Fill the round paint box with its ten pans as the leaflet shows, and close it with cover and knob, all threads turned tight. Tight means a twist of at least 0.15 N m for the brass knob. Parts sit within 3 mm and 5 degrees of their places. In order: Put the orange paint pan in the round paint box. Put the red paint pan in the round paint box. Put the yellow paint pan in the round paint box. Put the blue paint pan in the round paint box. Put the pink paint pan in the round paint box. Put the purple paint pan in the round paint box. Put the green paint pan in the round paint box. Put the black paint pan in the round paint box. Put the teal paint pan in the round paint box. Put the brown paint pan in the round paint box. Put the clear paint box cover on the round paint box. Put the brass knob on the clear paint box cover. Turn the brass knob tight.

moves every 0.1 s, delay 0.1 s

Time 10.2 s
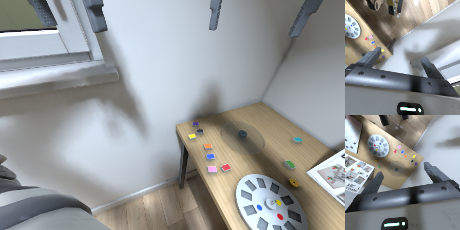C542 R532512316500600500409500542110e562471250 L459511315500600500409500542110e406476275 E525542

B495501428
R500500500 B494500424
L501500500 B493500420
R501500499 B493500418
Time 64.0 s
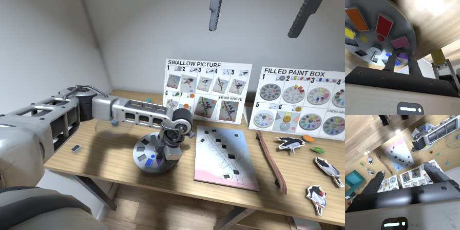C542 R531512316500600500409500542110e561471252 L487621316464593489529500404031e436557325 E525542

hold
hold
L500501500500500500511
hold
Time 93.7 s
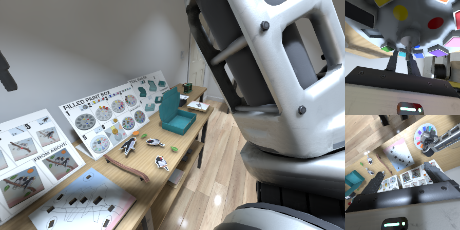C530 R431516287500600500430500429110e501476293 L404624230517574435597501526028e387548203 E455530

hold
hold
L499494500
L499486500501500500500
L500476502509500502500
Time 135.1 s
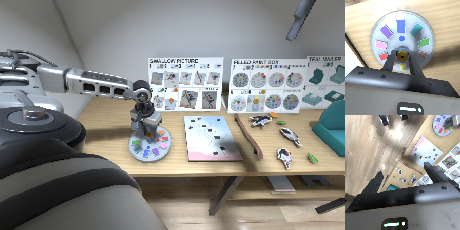C541 R557513301500600500428500569110e565472230 L474613346500600500402500521035e410533324 E544541

L500500500500443500500
L500500500500443500500
L500500500500442500500
L500500500500442500500
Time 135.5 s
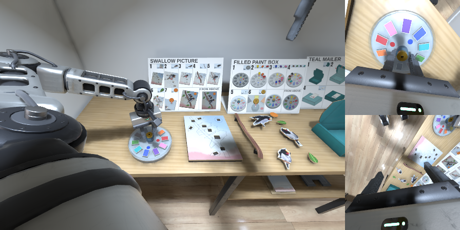C541 R557513301500600500428500569110e565472230 L474613346500600500420500440035e410533324 E544541

L500500500500442500500
L500500500500443500500
L500500500500443500500
L500500500500442500500
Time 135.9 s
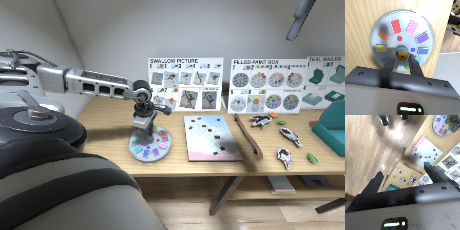C541 R557513301500600500428500569110e565472230 L474613346500600500491500400035e410533324 E544541

L500500500500442500500
L500500500500443500500
L500500500500443500500
L500500500500442500500
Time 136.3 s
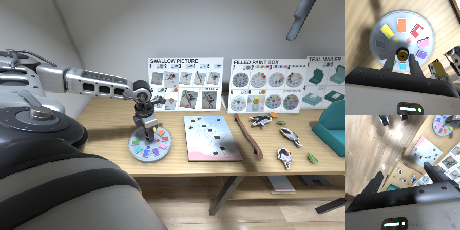C541 R557513301500600500428500569110e565472230 L474613346500600500569500427035e410533324 E544541

L500500500500442500500
L500500500500443500500
L500500500500443500500
L500500500500442500500
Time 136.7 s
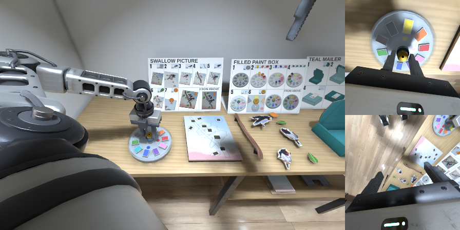C541 R557513301500600500428500569110e565472230 L474613346500600500600500503035e410533324 E544541

L500500500500442500500
L500500500499443500500
L500500500499443500500
L500500500500446501500
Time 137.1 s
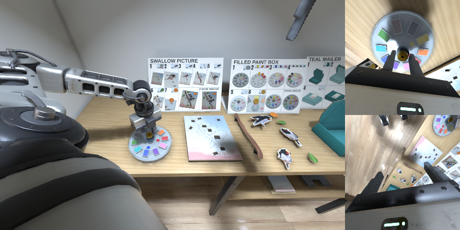C541 R557513301500600500428500569110e565472230 L474613346500600500564500577035e410533324 E544541

L500500500500466501500
L500500500500487500500
hold
hold
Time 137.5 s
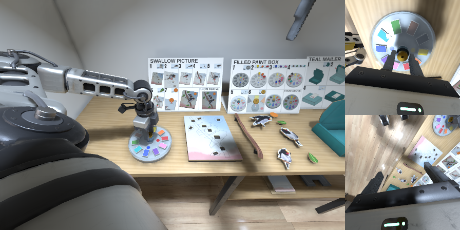C541 R557513301500600500428500569110e565472230 L474613346500600500527500596035e410533324 E544541

L500500500500501500485
hold
L500500500500500500500
hold
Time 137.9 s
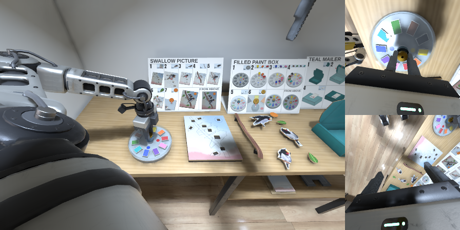C541 R557513301500600500428500569110e565472230 L474613346500600500528500596025e410533324 E544541

L500500500500504500500
L500501500500523500500
L500502500500544500500
L500502500500555500500
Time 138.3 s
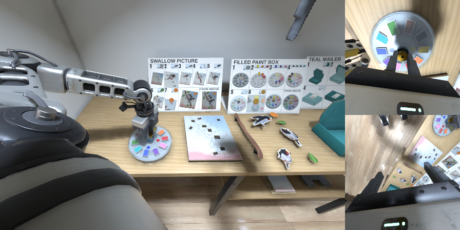C541 R557513301500600500428500569110e565472231 L474613346500600500557500582025e410533324 E544541

L500502499500558500500
L500502499500558500500
L500502499500558500500
L500502499500558500500
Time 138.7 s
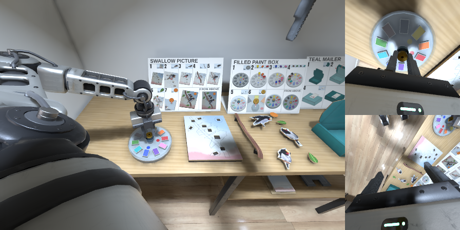C541 R557513301500600500428500569110e565472230 L474613346500600500599500512025e410533324 E544541

L499502499500558500500
L499502499500558500500
L499502499499558500500
L499502499499558500500
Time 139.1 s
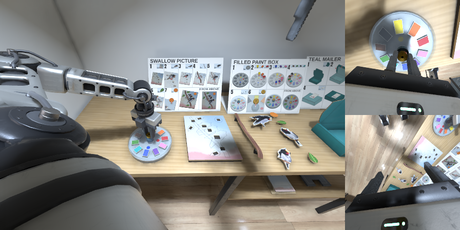C541 R557513301500600500428500569110e565472231 L474613346500600500575500434025e410533324 E544541

L499502499500558500500
L499502499500558500500
L498502500500558501500
L498502500500558501500
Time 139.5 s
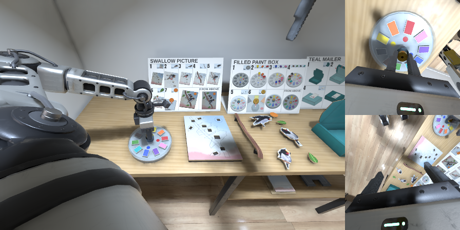C541 R557513301500600500428500569110e565472231 L475613346500600500500500400025e410533324 E544541

L498502500500558500500
L498502500500558500500
L498502500500557501500
L499502501500557501500
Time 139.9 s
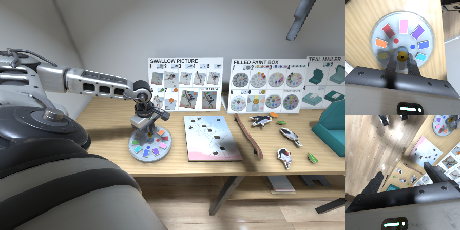C541 R557513301500600500428500569110e565472231 L474613346500600500425500434025e410533324 E544541

L499502501500558500500
L499502501500558500500
L499502501501558500500
L499502501501558500500
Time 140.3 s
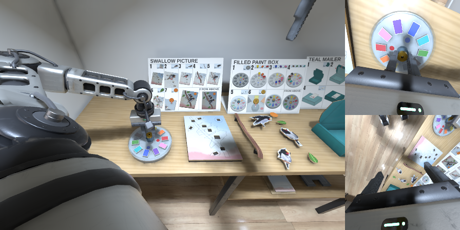C541 R557513301500600500428500569110e565472231 L474613346500600500401500512025e410533324 E544541

L499502501500558500500
L500502501500558500500
L500502501500554500500
L500502501500534500500
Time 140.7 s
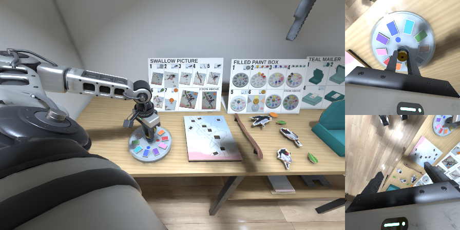C541 R557513301500600500428500569110e565472231 L474613346500600500442500581025e410533324 E544541

L500502500500513500500
hold
hold
L500502500500500500510
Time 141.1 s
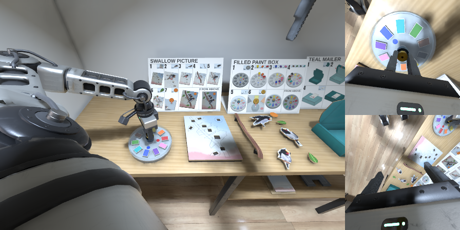C541 R557513301500600500428500569110e565472231 L474613346500600500452500588025e410533324 E544541

hold
hold
hold
L500499500500496500500
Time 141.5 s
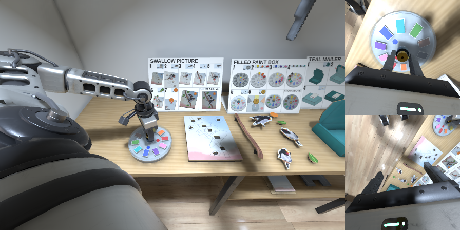C541 R557513301500600500428500569110e565472230 L474613346500600500452500588035e410533324 E544541

L500499501500476500500
L500499501500455500500
L500499500500445500500
L500499499500443500500
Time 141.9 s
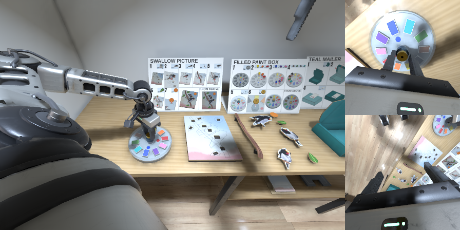C541 R557513301500600500428500569110e565472230 L474613346500600500413500550035e410533324 E544541

L500500500500442500500
L500500500500442500500
L500500500500442500500
L500500500500443500500
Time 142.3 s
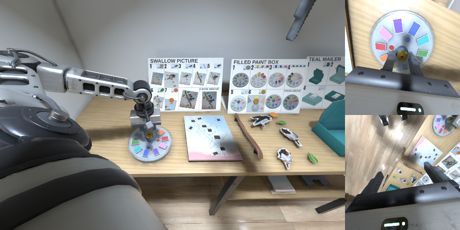C541 R557513301500600500428500569110e565472230 L474613346500600500405500468035e410533324 E544541

L500500500500443500500
L500500500500442500500
L500500500500442500500
L500500500500443500500
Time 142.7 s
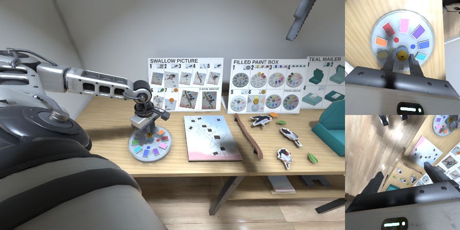C541 R557513301500600500428500569110e565472230 L474613346500600500461500408035e410533324 E544541

L500500500500443500500
L500500500500442500500
L500500500500442500500
L500500500500443500500
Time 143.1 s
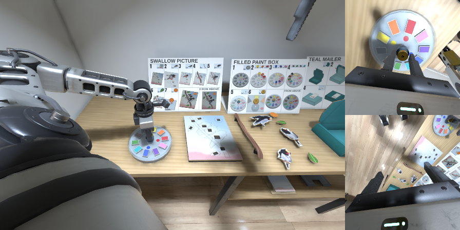C541 R557513301500600500428500569110e565472230 L474613346500600500543500410035e410533324 E544541

L500500500500443500500
L500500500500442500500
L500500500500442500500
L500500500500442500500
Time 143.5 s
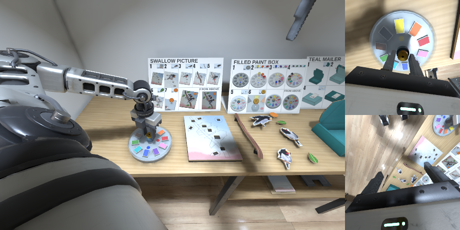C541 R557513301500600500428500569110e565472230 L474613346500600500596500472035e410533324 E544541

L500500500500443500500
L500500500500443500500
L500500500500442500500
L500500500500442500500
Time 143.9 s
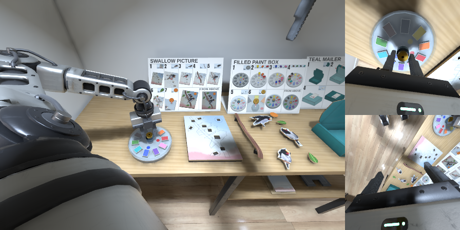C541 R557513301500600500428500569110e565472230 L474613346500600500584500554035e410532324 E544541

L500500500500443500500
L500500500500447500500
L500500500500466500500
L500501500500487500500
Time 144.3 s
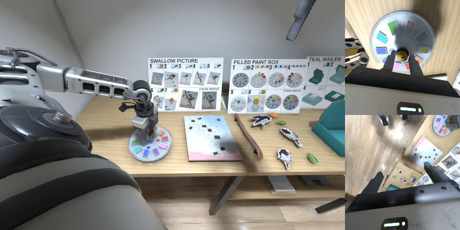C541 R557513301500600500428500569110e565472230 L474613346500600500529500596035e410532324 E544541

hold
hold
L500500500500500500485
hold
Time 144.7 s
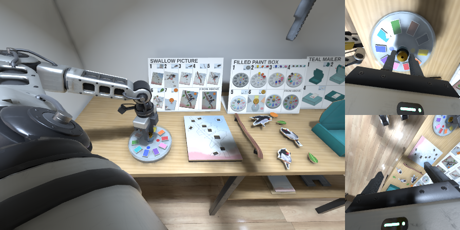C541 R557513301500600500428500569110e565472230 L474613346500600500527500596025e410532324 E544541

hold
hold
L500500500500504500500
L500500500500524500500
L500501500500545500500
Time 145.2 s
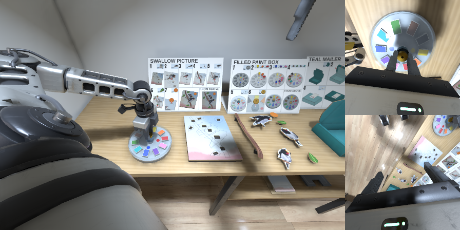C541 R557513301500600500428500569110e565472230 L474613346500600500533500594025e410532324 E544541

L500501499500555500500
L500501499500557500500
L500501499500558500500
L500501499500558500500
